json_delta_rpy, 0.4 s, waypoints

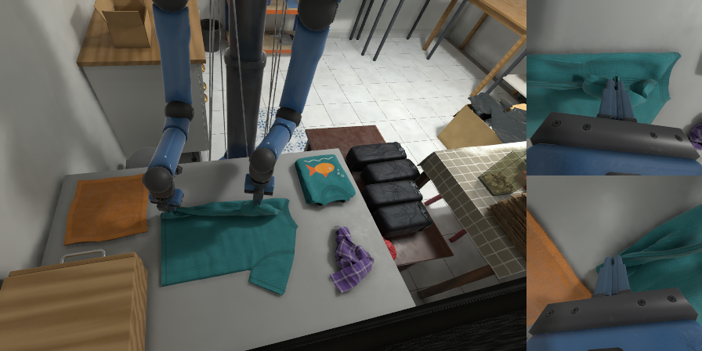R 488 -200 51, -16 -4 -99, 7 100 -5, 3. L 448 101 86, 0 1 -100, 2 100 1, 3. Base. Camera 933 63 900, -59 5 -81, -5 99 10

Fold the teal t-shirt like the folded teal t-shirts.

{"right": {"position": {"x": -17.8, "y": -4.8, "z": 0.0}, "rotation": {"roll": 0.6, "pitch": -2.9, "yaw": -15.6}, "grip": 0.00}, "left": {"position": {"x": -39.5, "y": -11.8, "z": 10.0}, "rotation": {"roll": -0.5, "pitch": -4.5, "yaw": 6.0}, "grip": 0.01}, "base": {"forward": -0.5, "left": -0.4, "turn_left": 0.0}}
